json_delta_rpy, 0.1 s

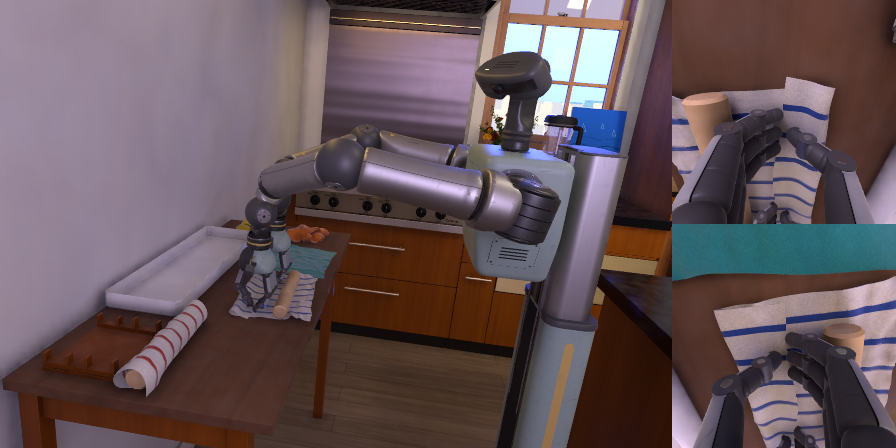R 632 -103 18, 1 0 -100, -100 0 -1, 4, tips 0 -11 145, 23 11 146, 0 11 146, -23 10 146. L 629 69 18, 3 0 -100, 100 -1 3, 4, tips 0 12 145, 23 -10 147, 0 -10 147, -23 -10 147. Base. Camera 315 1155 545, 11 -96 -27, -99 -14 8

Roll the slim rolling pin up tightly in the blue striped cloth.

{"right": {"position": {"x": 1.6, "y": -0.2, "z": -0.2}, "grip": 0.23, "thumb": {"thumb_x": 0.0, "thumb_y": -5.6, "thumb_z": -0.1}, "index": {"index_x": 0.0, "index_y": 3.4, "index_z": 0.1}, "middle": {"middle_x": 0.0, "middle_y": 5.4, "middle_z": -0.1}, "ring": {"ring_x": 0.0, "ring_y": 5.1, "ring_z": -0.2}}, "left": {"position": {"x": 1.4, "y": 0.1, "z": 0.0}, "grip": 0.21, "thumb": {"thumb_x": 0.0, "thumb_y": 3.7, "thumb_z": 0.0}, "index": {"index_x": 0.0, "index_y": -5.3, "index_z": 0.0}, "middle": {"middle_x": 0.0, "middle_y": -5.3, "middle_z": 0.0}, "ring": {"ring_x": 0.0, "ring_y": -5.3, "ring_z": 0.0}}}
